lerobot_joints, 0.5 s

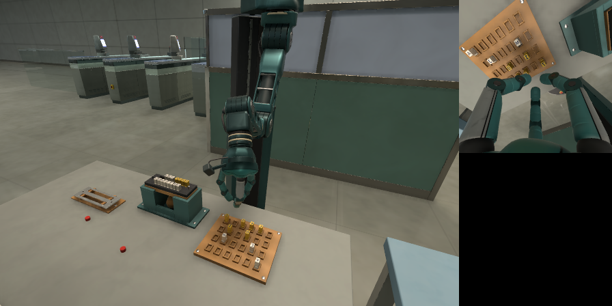R joints 40 28 95 14 -87 157, 468 -303 104, -4 -3 -100, -97 24 3, 18, tips 0 -17 152, 16 9 152, -15 9 152. Torso joints 723. Base. Camera 938 -493 486, -85 30 -43, 33 94 2
{"j1.pos": 40.3, "j2.pos": 28.1, "j3.pos": 95.2, "j4.pos": 14.2, "j5.pos": -87.2, "j6.pos": 156.8, "grip.pos": 12, "thumb_x.pos": 0.0, "thumb_y.pos": -17.4, "thumb_z.pos": 152.0, "index_x.pos": 15.5, "index_y.pos": 9.0, "index_z.pos": 152.3, "middle_x.pos": -14.8, "middle_y.pos": 8.6, "middle_z.pos": 152.2, "t1.pos": 722.9, "forward.pos": 0.0, "left.pos": 0.0, "turn_left.pos": 0.0}

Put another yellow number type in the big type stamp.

{"j1.pos": 32.7, "j2.pos": 27.4, "j3.pos": 90.2, "j4.pos": 9.1, "j5.pos": -80.5, "j6.pos": 161.7, "grip.pos": 12, "thumb_x.pos": 0.0, "thumb_y.pos": -17.8, "thumb_z.pos": 152.1, "index_x.pos": 15.6, "index_y.pos": 9.0, "index_z.pos": 152.3, "middle_x.pos": -14.4, "middle_y.pos": 8.7, "middle_z.pos": 152.1, "t1.pos": 722.9, "forward.pos": 0.2, "left.pos": 0.0, "turn_left.pos": 0.0}
